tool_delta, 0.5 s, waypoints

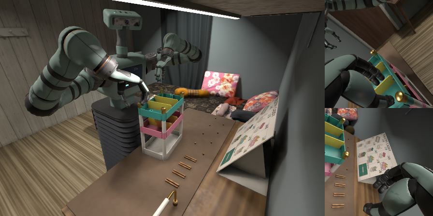R -88 196 441, 9 100 3, 96 -9 28, 30, tips 13 18 104, 18 61 105, 4 61 105. L -13 227 813, -2 100 1, 48 0 88, 30, tips 12 -18 105, 18 -61 105, 4 -61 105. Base. Camera 1374, -1 44 90, 100 2 0

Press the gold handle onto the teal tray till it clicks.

R486499523501499509499t500500500i500501500m500500500 L482526494508500499501t500500500i500500500m500500500 B500500500
